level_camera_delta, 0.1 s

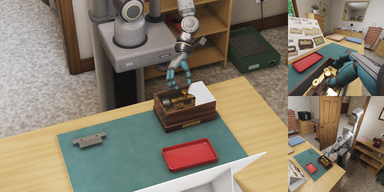R 101 1075 1328, 28 79 -54, -88 -1 -47, 44, tips 13 11 104, 20 67 105, 5 69 105. Base. Camera 1221, -2 65 76, 100 3 0

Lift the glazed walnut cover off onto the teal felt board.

R507523486500500500495t500502500i500497500m500497500 B500500500
